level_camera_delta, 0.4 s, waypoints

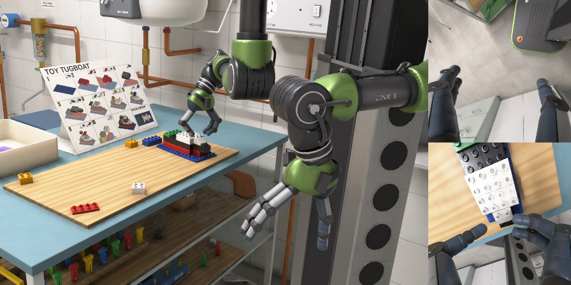R -25 442 1351, 0 100 0, 83 0 55, 38, tips 0 -28 129, 12 27 131, -12 26 130. L 143 389 663, -27 96 -8, 92 28 27, 126, tips 0 75 145, 12 -74 147, -12 -74 147. Base. Camera 529, 2 32 95, 100 -5 0

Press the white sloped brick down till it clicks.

R489506484499501500499t500500500i500500500m500500499 L500500500 B500500500
